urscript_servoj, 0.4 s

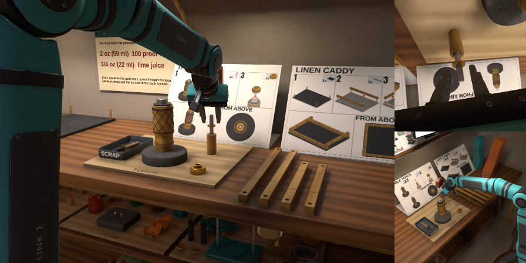R joints 13 4 103 11 39 -19, 802 -148 126, 57 -1 -82, 2 100 0, 34. Camera -226 -294 364, 95 17 -26, 18 -98 -2
servoj([0.2321, 0.0765, 1.7903, 0.1917, 0.6846, -0.3234])
rq_move(177)

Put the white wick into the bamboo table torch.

servoj([0.2327, 0.0767, 1.7916, 0.1927, 0.6843, -0.3243])
rq_move(255)
